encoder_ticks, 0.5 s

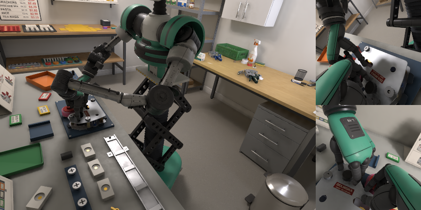R joints 41 29 -62 117 18 -77 77, 434 38 53, 0 34 -94, 100 0 0, 0, tips 15 36 125, 16 58 126, 6 44 74, -10 40 66, -21 39 60. L joints 49 29 -42 84 85 -96 -76, 459 105 53, 0 1 -100, 43 90 1, 24, tips 15 -20 124, 15 -74 125, 6 -44 74, -10 -40 66, -22 -39 60. Torso joints 303. Base. Camera 598 837 537, -52 -69 -51, -83 55 10
2519,2375,1339,3384,2256,1176,2927,0,15,36,125,16,58,126,6,44,74,-10,40,66,-21,39,60,2602,2382,1573,3001,3013,953,1180,24,15,-20,124,15,-74,125,6,-44,74,-10,-40,66,-22,-39,60,303,0,0,2048

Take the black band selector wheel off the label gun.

2523,2370,1339,3382,2265,1162,2923,0,15,36,125,16,58,126,6,44,74,-10,40,66,-22,39,60,2602,2378,1570,3000,3011,953,1177,24,15,-20,124,15,-74,125,6,-44,75,-10,-40,66,-22,-39,60,303,0,0,2048
